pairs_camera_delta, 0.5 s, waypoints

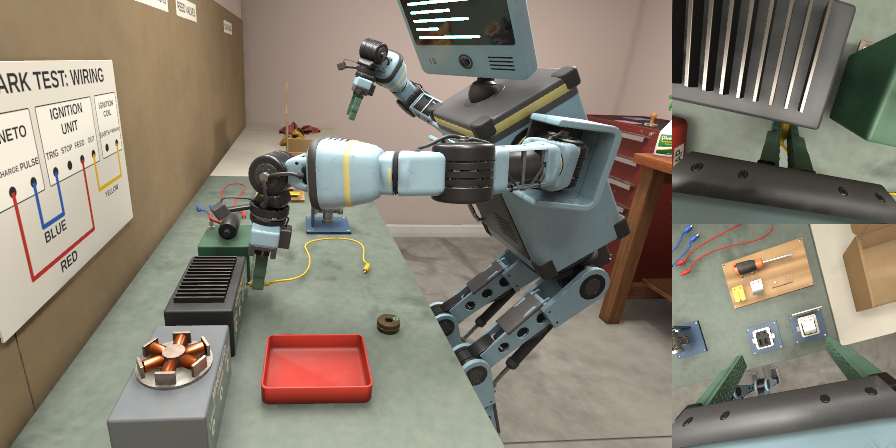R 51 -372 1472, -34 88 33, -3 -36 93, 110. L -144 105 810, -19 92 33, -9 -35 93, 10. Base. Camera 436, 4 -93 -35

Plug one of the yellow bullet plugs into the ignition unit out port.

R: position x=+0 y=+0 z=+0 | L: position x=-16 y=+0 z=-1 rotation rx=+0.0 ry=+0.0 rz=+0.3 grip=-10 | base forward=+0 left=+0 turn_left=+0.0
